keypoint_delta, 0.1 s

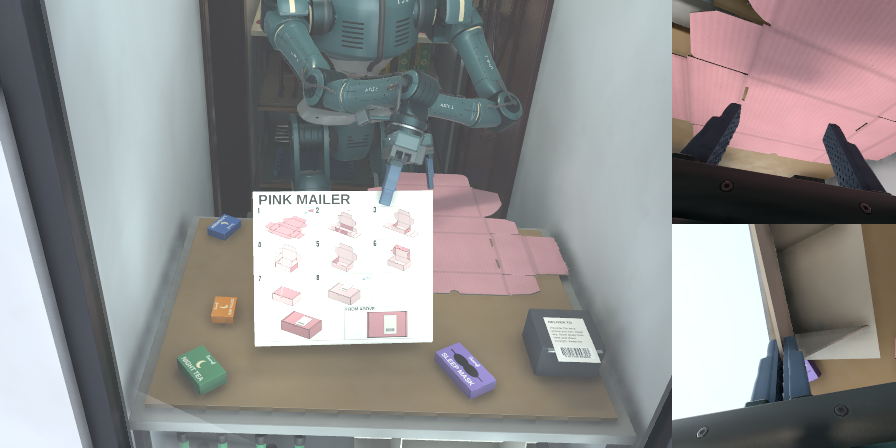R 118 674 1060, -26 81 -52, -6 53 85, 3. L 216 851 1397, 16 90 -40, 98 -9 18, 80. Base. Camera 1769, 2 57 82, 100 -4 0

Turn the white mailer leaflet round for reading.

R474494514520502497516498488 L500500501
